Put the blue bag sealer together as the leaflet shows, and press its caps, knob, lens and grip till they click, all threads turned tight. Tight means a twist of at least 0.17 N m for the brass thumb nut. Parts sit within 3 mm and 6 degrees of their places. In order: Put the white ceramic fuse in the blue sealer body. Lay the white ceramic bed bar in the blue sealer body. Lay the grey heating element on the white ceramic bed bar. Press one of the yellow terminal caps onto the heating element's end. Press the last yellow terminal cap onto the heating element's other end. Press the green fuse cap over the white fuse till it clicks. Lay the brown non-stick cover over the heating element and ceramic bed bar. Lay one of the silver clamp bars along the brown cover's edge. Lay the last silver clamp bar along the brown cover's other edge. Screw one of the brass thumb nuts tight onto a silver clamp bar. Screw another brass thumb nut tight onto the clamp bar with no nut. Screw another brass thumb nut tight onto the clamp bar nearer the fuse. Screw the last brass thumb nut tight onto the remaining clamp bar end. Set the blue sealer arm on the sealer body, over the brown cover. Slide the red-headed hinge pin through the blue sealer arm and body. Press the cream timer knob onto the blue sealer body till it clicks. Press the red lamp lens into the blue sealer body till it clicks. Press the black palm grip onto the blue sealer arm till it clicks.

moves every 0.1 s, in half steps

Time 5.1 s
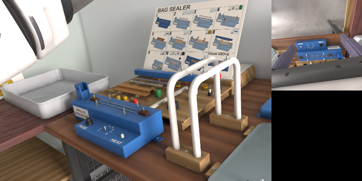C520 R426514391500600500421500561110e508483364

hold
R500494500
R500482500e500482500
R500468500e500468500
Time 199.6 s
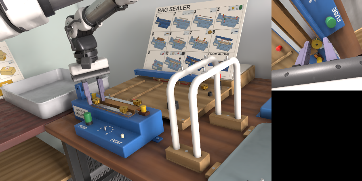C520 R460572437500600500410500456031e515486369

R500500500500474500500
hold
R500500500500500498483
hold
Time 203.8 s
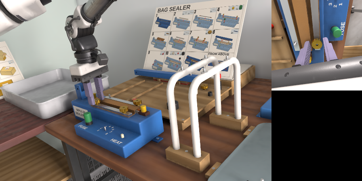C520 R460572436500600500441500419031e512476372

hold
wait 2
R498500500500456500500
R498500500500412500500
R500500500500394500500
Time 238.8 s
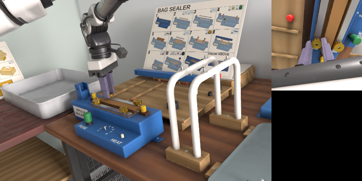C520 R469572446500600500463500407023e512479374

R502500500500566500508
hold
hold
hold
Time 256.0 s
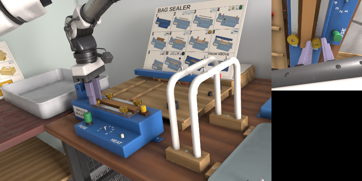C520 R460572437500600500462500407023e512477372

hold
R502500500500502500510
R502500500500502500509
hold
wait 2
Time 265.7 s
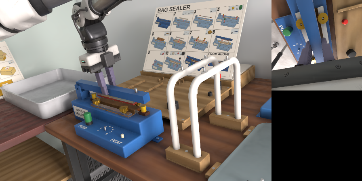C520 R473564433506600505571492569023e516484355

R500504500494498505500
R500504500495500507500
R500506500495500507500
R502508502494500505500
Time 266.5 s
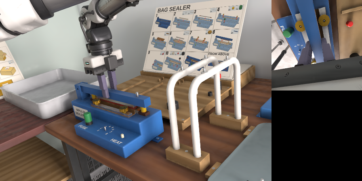C520 R473567434500600500571500570023e517487358

hold
R498500500500500500510
R498500500500500500509
hold
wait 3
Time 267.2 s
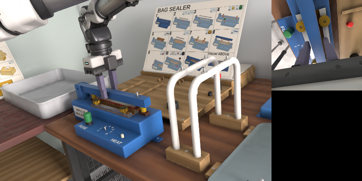C520 R472567434500600500571500570032e517487358

hold
hold
R500484500
R504464502
R521438506496500496500
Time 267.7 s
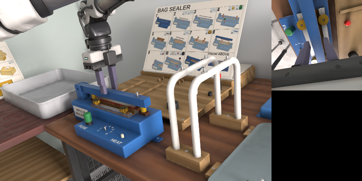C520 R473562434500600500571500570032e516486357

R542424511491500491506
R572438518484500486500
R599466523480500482500
R616486525477500478500
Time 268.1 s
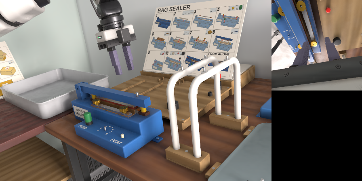C520 R490551438511599488571501570038e514477360

R618494527477500476500
R618498527477500476500
R618500527477500476500
R618500527477500474500
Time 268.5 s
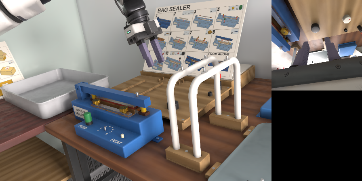C520 R511551443524593474572501570038e511475371

R618498527477498474500
R620496529477498474500
R620496529477500476500
R618498529477500476500
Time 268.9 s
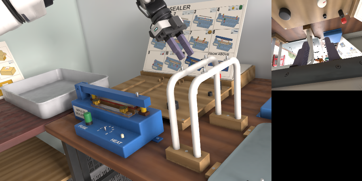C520 R538550449540581457572501569038e507478386

R616502527479498474500
R610520528479498476500
R597540525481498478500
R568558518486498483500
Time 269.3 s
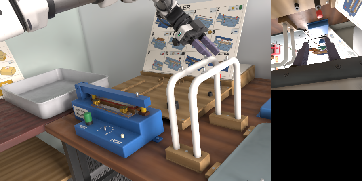C520 R559555455550568446572501569038e501490402

R537564510493498491500
R517552504497498494500
R506534501
R500518502
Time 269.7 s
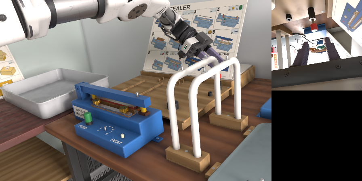C520 R563564455553565445572500569038e498500408

R500508500
hold
hold
R500508502
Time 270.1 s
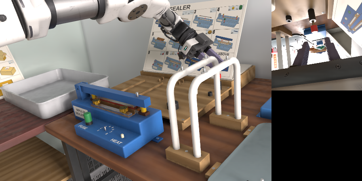C520 R563565455553565445572500569038e498501408

R500518502500502500500
R500528502
R500530500
R500526500
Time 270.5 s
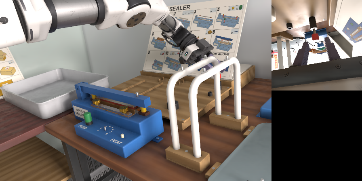C520 R563570456552565445573500569038e497505409

R500516500
R500508500
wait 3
R500500500500500500462
hold
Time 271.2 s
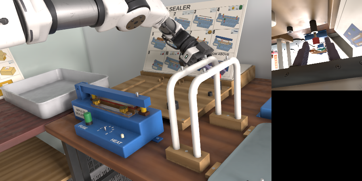C520 R563572456552565445573500569038e496506410

hold
hold
hold
hold
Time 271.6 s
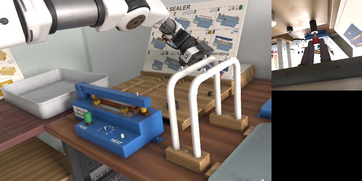C520 R563572456552565445573500569013e496506410

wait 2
R500484500
R498464500
R496432500502502500500
R490410499504502500500
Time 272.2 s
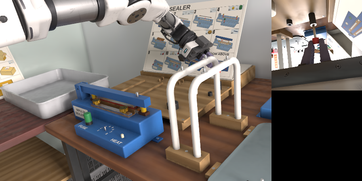C520 R562565456552565445573499569013e497501408

R470404497512506497500
R445416496521510494500
R419446493533514490500
R401474493541518487500
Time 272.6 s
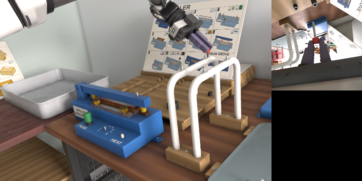C520 R552548455553570452576486563013e502483398

R388492492545522489500
R387500495547524491500
R387506495547524493500e516478448
R387506495546524495500
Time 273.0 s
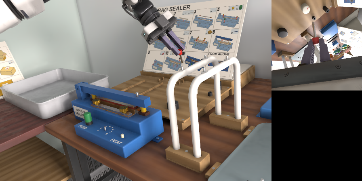C520 R532547454554578467581463545013e506474386

R385504495546526495500
R385504495546526497500
R385504495546526499500
R387504495546526501500e510514485
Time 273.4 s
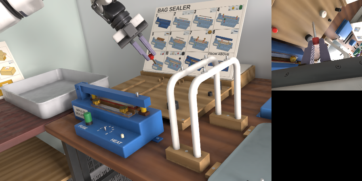C520 R505547452553584487585449512013e507471380

R385504495546526501500e515534494
R385502495547526503500e511532505
R387500497547526505500
R387500497545526505500
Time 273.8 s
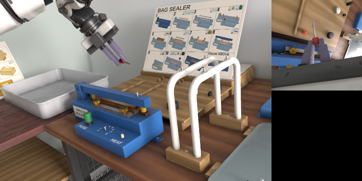C520 R484547451551586504585450482014e509476380

R387502495543526507500
R387500495543526509500e481500546
R389498494546524511500e470496556
R389500494544524513500e465504566
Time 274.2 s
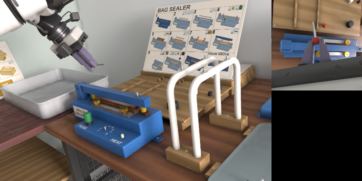C520 R458547450549583525580468450014e505477390

R389508494544524513500
R393520494542524513500
R411546494536520514500e445530585
R433570495525514511500e448536574
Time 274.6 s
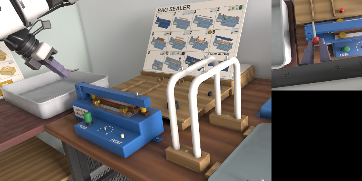C520 R436552448547578541572493431014e494482408

R462578498515508506500e462542555
R484572500
R496552498
R500532498500500502500
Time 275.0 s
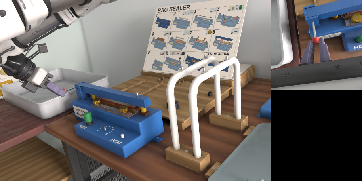C520 R431566448546576545570500428014e488490416

R500514500
hold
hold
hold
R504500504
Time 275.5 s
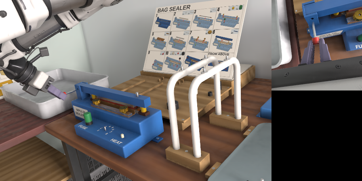C520 R431568448546577545570500428014e488491417

R509500507
R511500511500498498500
R512500513
R513500513
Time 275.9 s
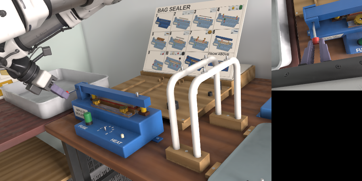C520 R433568450546576545570500429014e490490415

R516500514
R518500516500498500500
R518500518
R518500518
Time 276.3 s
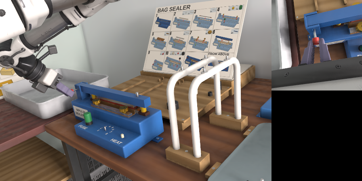C520 R436568453546576545571499429013e492489413

R518500518
R516500516
R511500511
R505500506
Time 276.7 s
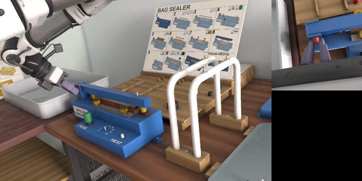C520 R440568457546576546571500430013e494488410

hold
hold
R502500502500500500517
hold
hold
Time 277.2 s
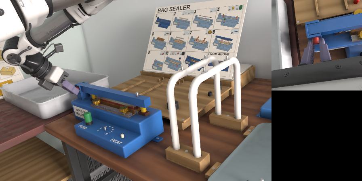C520 R440568457546577545571499430022e494488410

hold
hold
hold
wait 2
R496496496
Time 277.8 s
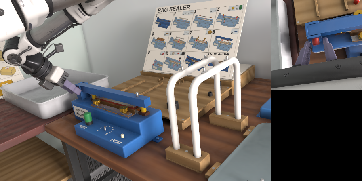C520 R440568457546577545571499430030e494488410

R493492495
R493492493
R493492495
R496482496
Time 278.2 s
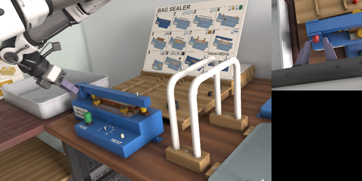C520 R438566456546577545571499430030e494488411

R504468500
R528452501496500504500
R554446500493500507520
R580458499489502511500
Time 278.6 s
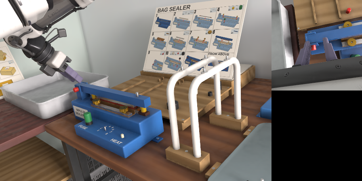C520 R446556455543580543571499430030e499481402

R595480499487500513500
R603496502486500516500
R605500502486500516500
R605502500486500516500
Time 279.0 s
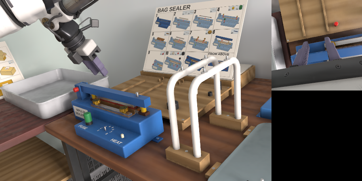C520 R468555456534588534571500429046e510480379

R605502500485500514500
R605502500485502514500
R603502501486502516500
R605502500488500515500
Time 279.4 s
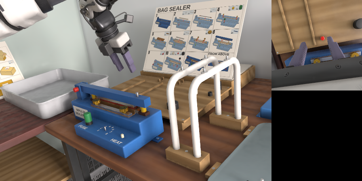C520 R490555456523594524570500429050e515482364

R605502500487500513500
R605502500485500514500
R605502500485500514500
R605502500485500514500
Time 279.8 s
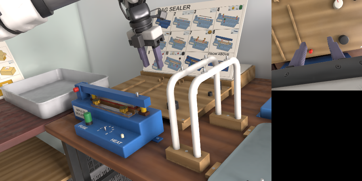C520 R512556456513598514570501429050e516485359

R603502501485500514500
R603508501485500514500
R599522499485502512500
R584546499489502509500
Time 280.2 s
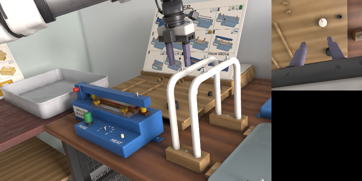C520 R533559456502600503570501429050e516491364

R564566499491500507500
R538574500494500505500
R518568500
R506548501
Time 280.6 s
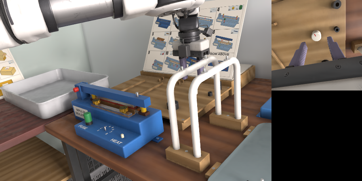C520 R540573456499600500570501428050e516499370

R500530500
R498514500
hold
hold
R500508502
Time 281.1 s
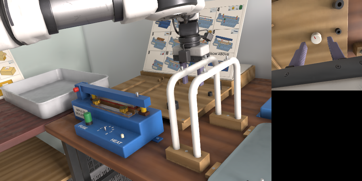C520 R540576456499600500570501428050e516501370

R500518502500502500500
R500526500
R500528500
R498524500
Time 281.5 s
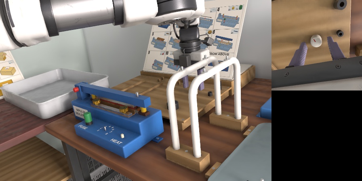C520 R540580456499600500569501428050e516504371

R498518500
R500508500
hold
hold
R500500500500500500460
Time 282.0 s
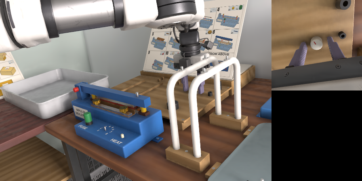C520 R540583456499600500569501428050e516505371

R500500500500500500460
R500500500500500500460
R500500500500500500460
R500500500500500500471
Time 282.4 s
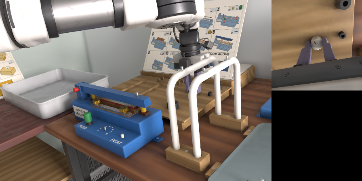C520 R540583456499600500569501428026e516505371

hold
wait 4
R500484500
R500462500
R500432498
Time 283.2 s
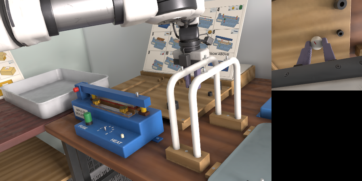C520 R540578456499600500569501428026e516503371

R491410495500502500500
R474402485500504500500
R454412471500506500500
R431440455498506500500
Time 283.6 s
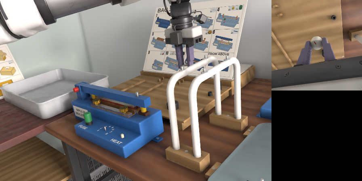C520 R535560453500600501567501426026e516492364

R413468445498508502500
R405488442498510502500
R405498440500512502500
R403500439500512502500e497486442
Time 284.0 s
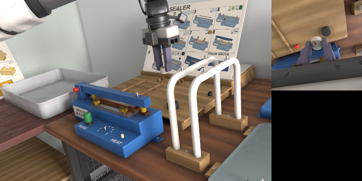C520 R514556439501600500561500421026e516485351

R403500439500510502500
R403502441498510502500
R403502441498512502500
R403502439498512502500
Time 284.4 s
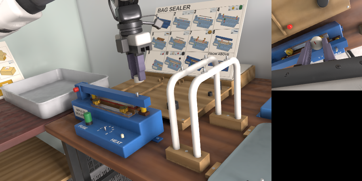C520 R494556427500600500555500416026e515482341

R403502439500510502500
R403510441500510502500
R407524442500510500500
R422550452498508502500
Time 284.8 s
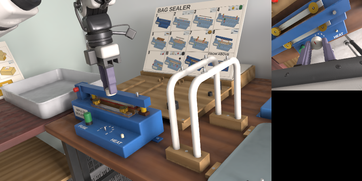C520 R474559414501600500549500413026e514478336

R442574464498506502500e512536515
R466580480
R485572490500502500500
R496552496
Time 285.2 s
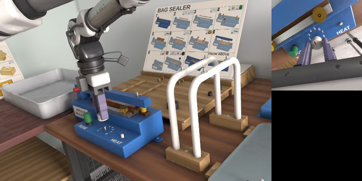C520 R468575410500600499546499411026e516486340

R500532498
R500514500
hold
hold
hold
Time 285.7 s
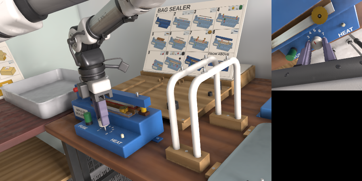C520 R468578410500600499546499411026e517489341

R500502500500504500500
R500508502500508500500
R500512502
R500512500
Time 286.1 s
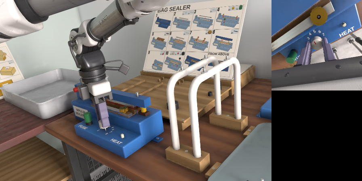C520 R468580411500600499543499410026e517490342

R500508500
hold
hold
hold
R500506500
